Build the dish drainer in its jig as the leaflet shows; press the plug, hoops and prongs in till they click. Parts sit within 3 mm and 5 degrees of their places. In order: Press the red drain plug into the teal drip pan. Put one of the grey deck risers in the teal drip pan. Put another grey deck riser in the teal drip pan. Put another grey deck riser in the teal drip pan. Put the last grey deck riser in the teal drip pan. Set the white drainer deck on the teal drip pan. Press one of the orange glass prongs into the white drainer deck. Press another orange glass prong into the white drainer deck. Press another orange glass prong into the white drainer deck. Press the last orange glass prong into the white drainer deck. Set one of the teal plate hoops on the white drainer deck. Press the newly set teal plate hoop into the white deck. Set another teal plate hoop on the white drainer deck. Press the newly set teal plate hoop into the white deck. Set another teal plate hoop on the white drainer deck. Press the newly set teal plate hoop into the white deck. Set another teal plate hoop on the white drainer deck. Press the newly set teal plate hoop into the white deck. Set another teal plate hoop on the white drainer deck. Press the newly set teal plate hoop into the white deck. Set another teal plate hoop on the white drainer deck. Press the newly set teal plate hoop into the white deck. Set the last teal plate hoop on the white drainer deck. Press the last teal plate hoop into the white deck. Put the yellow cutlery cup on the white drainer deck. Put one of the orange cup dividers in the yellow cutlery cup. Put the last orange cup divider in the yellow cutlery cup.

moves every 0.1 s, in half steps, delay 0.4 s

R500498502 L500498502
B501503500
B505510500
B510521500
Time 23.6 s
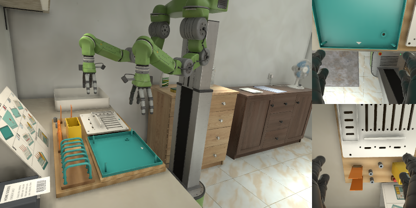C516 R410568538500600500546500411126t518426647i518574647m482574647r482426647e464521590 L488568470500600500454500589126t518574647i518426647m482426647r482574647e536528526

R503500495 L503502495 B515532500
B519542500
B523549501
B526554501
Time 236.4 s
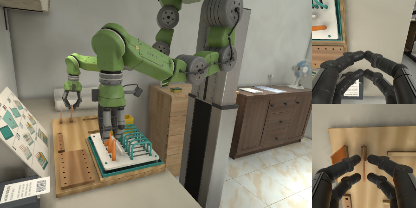C516 R385595534492600496589509545006t519490647i518512647m482511647r482488647e467526541 L473565386500600500545500411000t519506646i518493646m482494646r482507646e532520433

Rt500506497i500494497m500493497r500505498
R502494500t500510495i500488494m500487494r500511494
R502474500t500514493i500484491m500482491r500516491
R504448497r500515492
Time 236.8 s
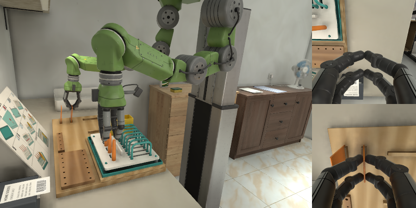C516 R385595534491600496589510545000t519492648i518509648m482509648r482492647e467526541 L473565386500600500545500411000t519507646i518493646m482494646r482507646e532520433

R517426491t500512494i500484492m500484492
R533418478
R558432459502500498500
R577454443
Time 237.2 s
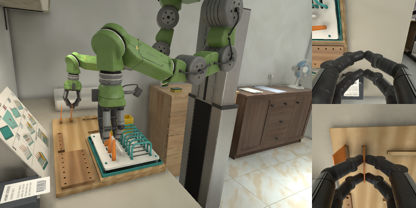C516 R385590534491600496589510545000t519494646i518508646m482507647r482494646e468525541 L473565386500600500545500411000t519507646i518493646m482494646r482507646e532520433

R586468437501500496500 Lt500497499
R586470437501500494500
R586470437
R586470437501500494500
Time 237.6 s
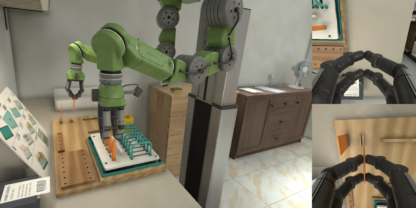C516 R395577527491600496589510545000t519494646i518508646m482507646r482494646e477524538 L473565386500600500545500411000t519507646i518493646m482494646r482507646e532520433

R586470437
R587470439501500494500
R588470437501498494500
R586470437
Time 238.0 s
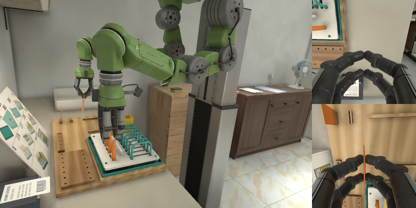C516 R413571514493600497589507545000t519494646i518508646m482507646r482494646e490525536 L473565385500600500545500411000t519506646i518493646m482494646r482507646e532520433

R586470437501500496500
R586470437503500493500
R586470437
R587472439501500494500
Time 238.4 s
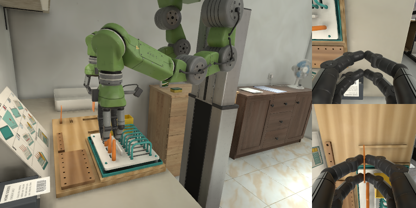C516 R430564501495600498589505546000t519494646i518508646m482507646r482494646e499523536 L473565385500600500545500411000t519506646i518493646m482494646r482507646e531520433

R585480442
R576492448
R549514467499500496500
R522530486
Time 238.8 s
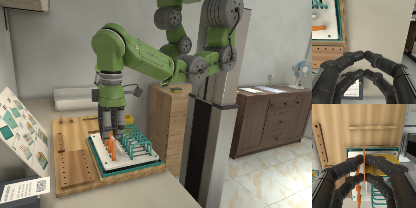C516 R448558488498600500589502546000t519494646i518508646m482507646r482494646e505520536 L473565385500600500545500411000t519506646i518493646m482494646r482507646e531520433

R506526497
hold
hold
hold
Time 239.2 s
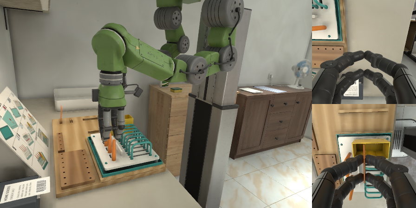C516 R458560480500600500589500545000t519494646i518508646m482507646r482494646e507522535 L473565385500600500545500411000t519506646i518493646m482494646r482507646e531520433

hold
hold
R503512504502498498500
R501524504502496498500
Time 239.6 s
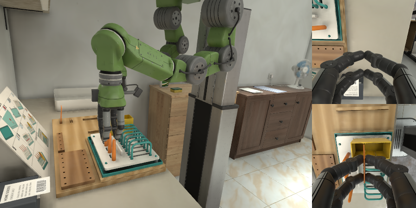C516 R458562480500600500589500546000t519494646i518508646m482507646r482494646e507522536 L473565385500600500545500411000t519506646i518493646m482494646r482507646e531520433

R501528504
R500522502
R502512502
R502504502
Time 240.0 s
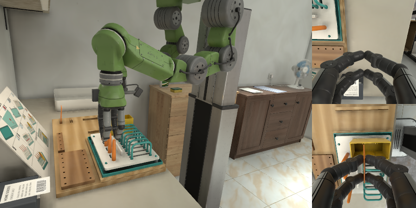C516 R458564480501600501588499547000t519494646i518508646m482507646r482494646e507523535 L473565385500600500545500411000t519506646i518493646m482494646r482507646e531520433

hold
hold
R502520502
R500544502
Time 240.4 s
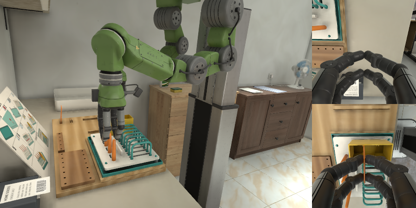C516 R458567480501600501588499547000t519494646i518508646m482507646r482494646e507526536 L473565385500600500545500411000t519506646i518493646m482494646r482507646e531520433

R501560504
R500562502
R502556502
R502544502
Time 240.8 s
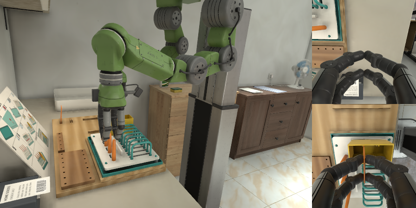C516 R458572481501600501588498547000t519494646i518508646m482507646r482494646e507528536 L473565385500600500545500411000t519506646i518493646m482494646r482507646e531520433

R502524502
hold
hold
hold
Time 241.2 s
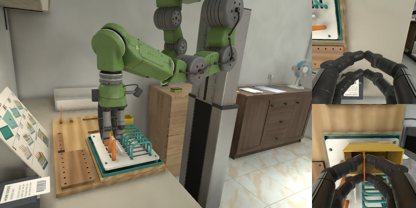C516 R458583480501600501588498547000t519494646i518508646m482507646r482494646e508534537 L473565385500600500545500411000t519506646i518493646m482494646r482507646e531520433

Rt500506498i500491496m500492496r500507497
R500498502t500501500i500499500m500499500r500501500
Rt500499500i500501500m500501500r500499500
Rt500499500i500501500m500501500r500499500
Rt500498499i500502499m500502499r500498499
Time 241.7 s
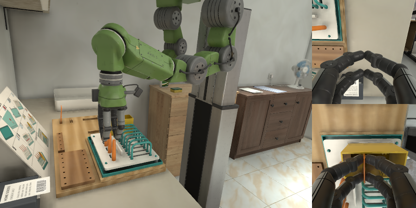C516 R458585480501600501588499547000t519494646i518508646m482507646r482494646e508534537 L473565385500600500545500411000t519506646i518493646m482494646r482507646e531520433

Rt500497499i500502499m500503499r500498499
Rt500493500i500507500m500507500r500493500
R500494502i500505500m500505500
R501470504
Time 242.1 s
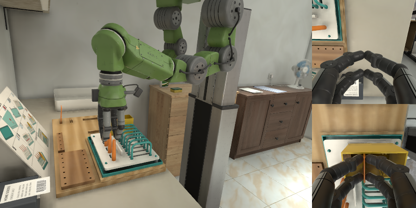C516 R458584481501600501588499547001t519492647i518510647m482509647r482491647e508534537 L473565385500600500545500411000t519506646i518493646m482494646r482507646e531520433

R493446507m500501500
R460450524
R425472544
R403492556500500502500
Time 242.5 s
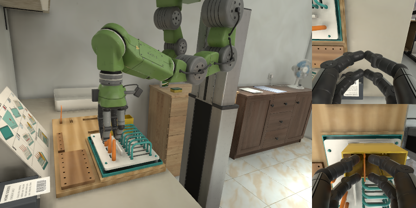C516 R458582481501600501588499547014t519485647i518515646m482515646r482485646e508534537 L473565385500600500545500411000t519506646i518493646m482494646r482507646e531520433

R397502560
R395508560499500504500
R395508560
R397506560499500504500 Lt500498498
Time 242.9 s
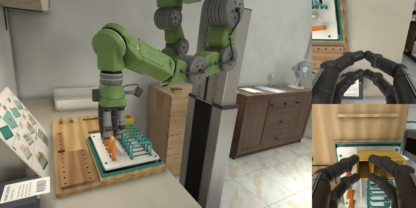C516 R445575488501600500588499547014t519485647i518516646m482515646r482484646e503530535 L473565385500600500545500411000t519506646i518493646m482494646r482507646e531520433

R399506559 Lt500498498
R397506560499502504500 Lt500498499r500496498
R397506560
R397506560499500506500
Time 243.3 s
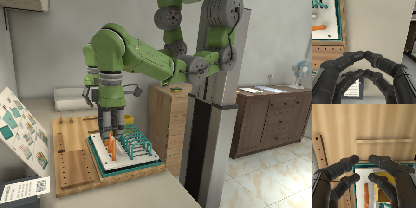C516 R426577499500600499588500547014t519485647i518516646m482515646r482484646e495529533 L473565385500600500545500411000t519506646i518493646m482494646r482507646e532520433

R397508560
R397506558499500506500
R397506558
R401512557499502506500
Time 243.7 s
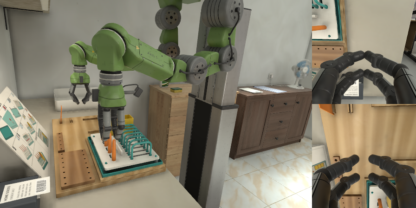C516 R404579511499600498589501546014t519485647i518516646m482515646r482484646e480527533 L473565385500600500545500411000t519507646i518494646m482494646r482506646e532520433

R410518551
R441532533e447470510
R474538515
R498530500
